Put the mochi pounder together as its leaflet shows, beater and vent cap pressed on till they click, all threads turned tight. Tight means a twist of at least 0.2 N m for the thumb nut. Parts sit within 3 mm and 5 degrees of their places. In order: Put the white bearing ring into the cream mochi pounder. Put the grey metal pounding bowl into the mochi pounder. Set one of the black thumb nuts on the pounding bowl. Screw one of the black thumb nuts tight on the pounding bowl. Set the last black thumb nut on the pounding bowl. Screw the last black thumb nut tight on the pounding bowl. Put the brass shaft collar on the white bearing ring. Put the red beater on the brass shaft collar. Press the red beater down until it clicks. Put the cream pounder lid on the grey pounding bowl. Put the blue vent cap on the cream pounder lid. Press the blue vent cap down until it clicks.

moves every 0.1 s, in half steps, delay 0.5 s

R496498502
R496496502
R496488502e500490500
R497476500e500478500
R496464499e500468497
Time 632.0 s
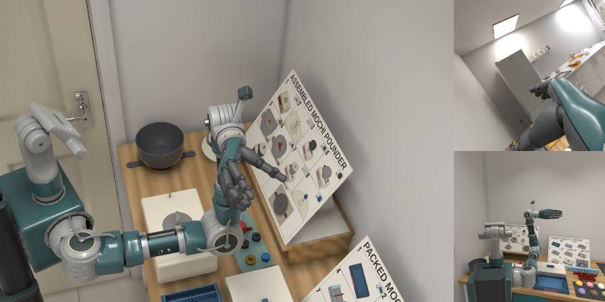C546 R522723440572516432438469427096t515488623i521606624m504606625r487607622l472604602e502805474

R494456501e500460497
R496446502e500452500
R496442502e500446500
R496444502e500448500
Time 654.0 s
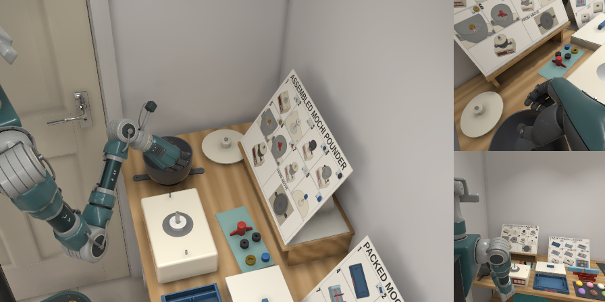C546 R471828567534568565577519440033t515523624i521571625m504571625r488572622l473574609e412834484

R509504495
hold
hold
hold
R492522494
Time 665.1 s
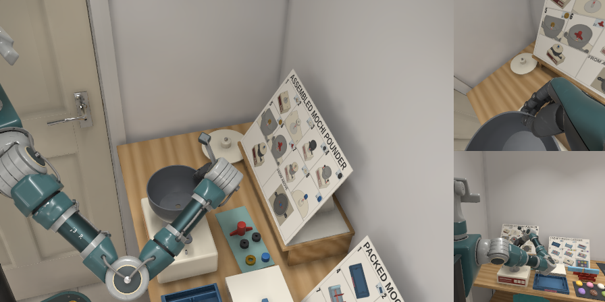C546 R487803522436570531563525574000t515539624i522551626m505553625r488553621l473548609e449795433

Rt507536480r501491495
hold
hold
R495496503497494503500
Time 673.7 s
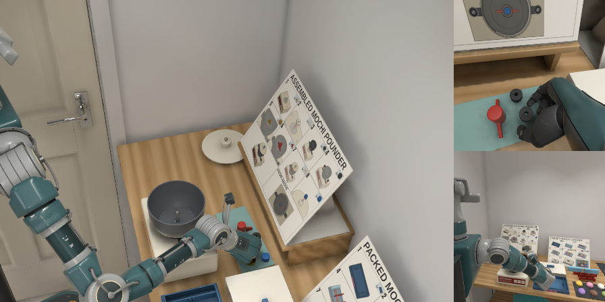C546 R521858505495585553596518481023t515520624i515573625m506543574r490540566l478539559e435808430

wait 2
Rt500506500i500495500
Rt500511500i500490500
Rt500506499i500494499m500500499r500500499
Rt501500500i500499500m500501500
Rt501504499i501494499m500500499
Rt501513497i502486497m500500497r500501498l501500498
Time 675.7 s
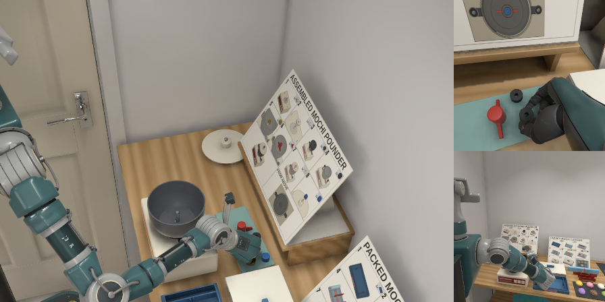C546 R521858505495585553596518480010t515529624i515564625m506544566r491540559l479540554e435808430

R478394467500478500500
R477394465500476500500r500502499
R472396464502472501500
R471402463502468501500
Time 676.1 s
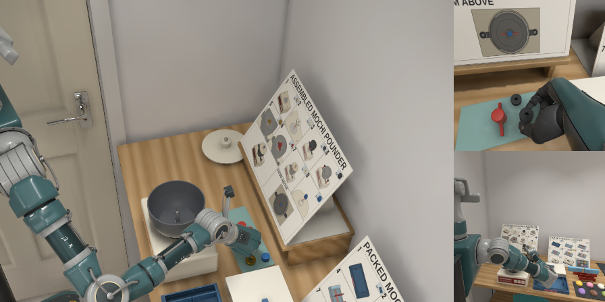C546 R520846503493585553597518484010t515529624i515564625m506544564r490541558l478541552e436804427

R468412461502464501500
R464430462502460501500e484446469
R459452461502460501500e479478478
R452480461500460503500e473514486
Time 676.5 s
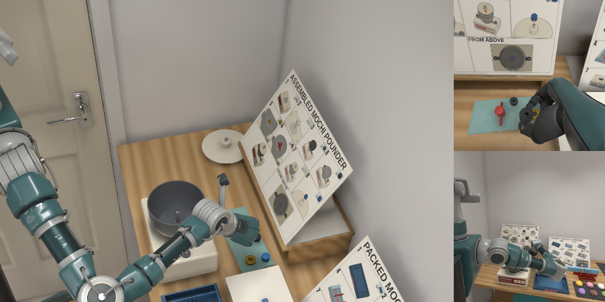C546 R515825496485585551598517499011t515529624i515564625m506545562r490542556l478541551e437789415

R444504462500462503500
R437522469502462501500
R434538480502460501500
R434548495500460500500
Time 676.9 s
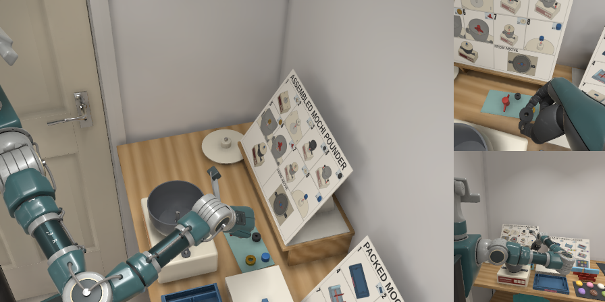C546 R508809488473585546595518524011t515529624i515564625m506545562r490543556l478541551e435774407

R434554508500462500500
R440558516500466500500
R449558518499470502500
R465546515499480502500
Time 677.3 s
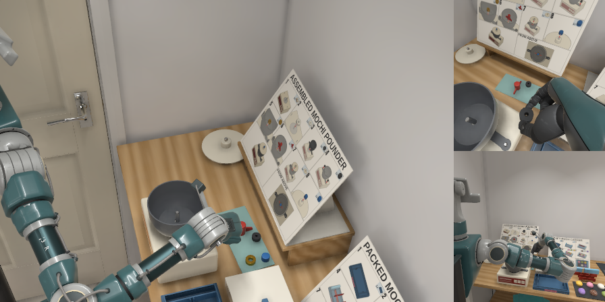C546 R496811481461585537585518549011t515529624i515564625m506545562r490543556l478541551e428780404

R482522506500490500500
hold
R497498500
hold
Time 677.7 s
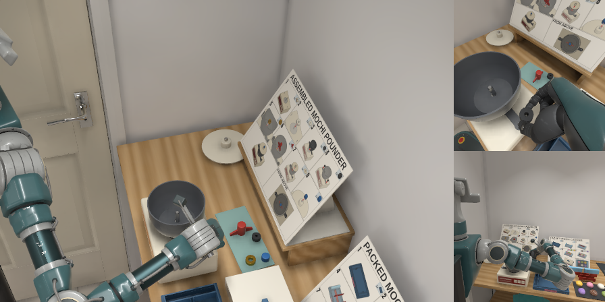C546 R485821481454585527572517567011t515529624i515564625m506545562r490543556l478541551e423787405

R499504502503500497500
R498512499508500491500
R497518497509500489500
R495518496506500492500
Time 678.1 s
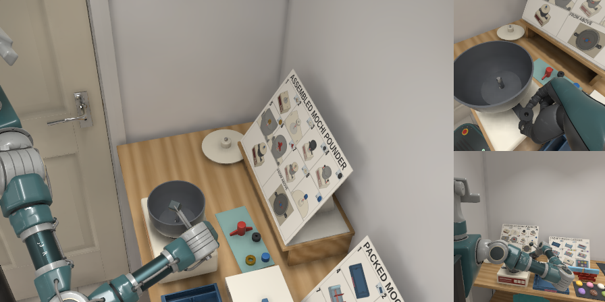C546 R481827483452585522565518574011t515529624i515564625m506545562r490543556l478541551e423789405

R496518499504500495500
R497520500
R499516502
R499508502t501521493
hold
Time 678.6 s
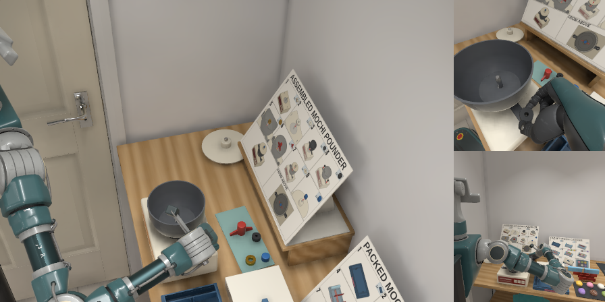C546 R481829483456586525566512575011t515529624i515564625m506545562r490543556l478541551e420792406

hold
R497500500500512500500
R496500499500522500500
R496500499500530500500
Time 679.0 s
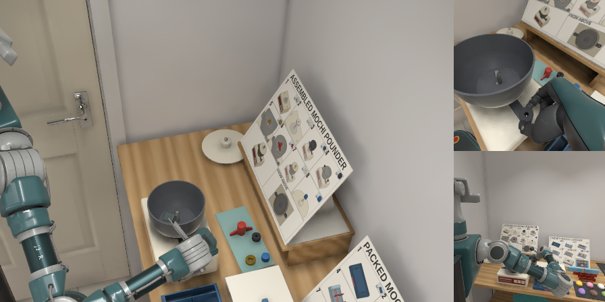C546 R481833482457586527566509575011t515529624i515564625m506545562r490543556l478541551e418794406

R496500499498534499500
R496500499498536499500
R496500499498536499500
R497502500500536500500
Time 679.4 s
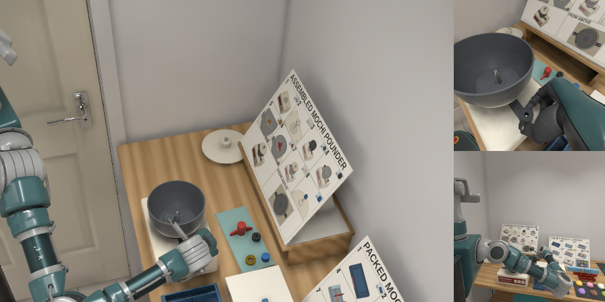C546 R481833482458586528568510573011t515529624i515564625m506545562r490543556l478541551e417795406

R497502500500536500500
R497502500500534500500e468510497
R497502500498534499500
R497502500498532499500
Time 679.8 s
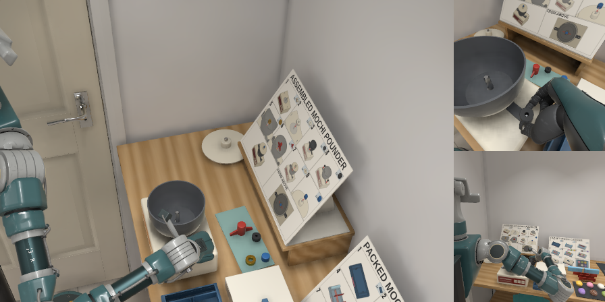C546 R481833482466587536583509556011t514529624i515564625m506545562r490543556l478541551e410797404

R497502500498528499500
R499502502499516502500
R500502500499506502500
hold
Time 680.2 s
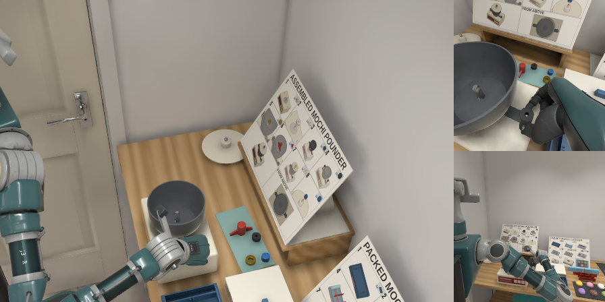C546 R481833482476586544594509533011t514529624i515564625m506545562r490543556l478541551e403799404

hold
Rt502516495i503485495
Rt501505499i501495499
Rt500499500i500501500
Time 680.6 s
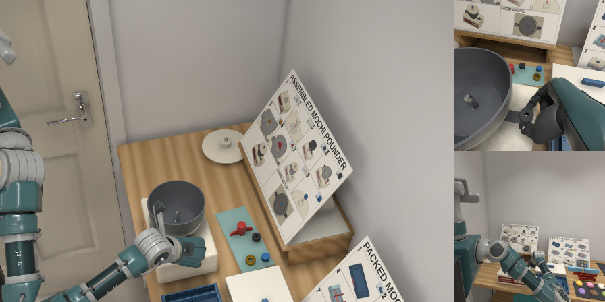C546 R481833482485586548598509515011t514529624i515564625m506545562r490543556l478541551e398802405

hold
Rt499499500i499502500
Rt499498500i499502500
Rt500497500i500503500
R497498503t500498500
Ri500502500m500499503r500499502l500499501
Rm500498507r500498506l501498505
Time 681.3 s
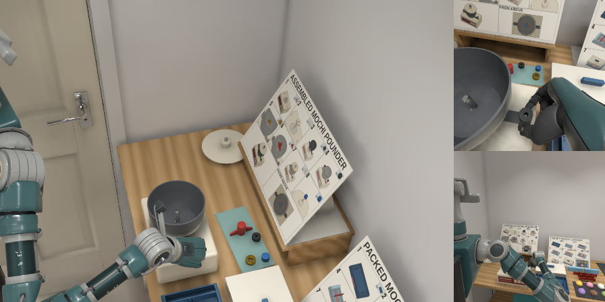C546 R481833482484586548598510515014t515526624i515566625m506545562r490543556l478541551e398802405

R499500502503498500500i500501500m500498507r500499504l501498505
R499500502510492500500m500500506r500497504l501498504
R498502499517486501500m500501504r500498504l500500504
R500502497523482503500m500501504
R500502497527480504500l500500503
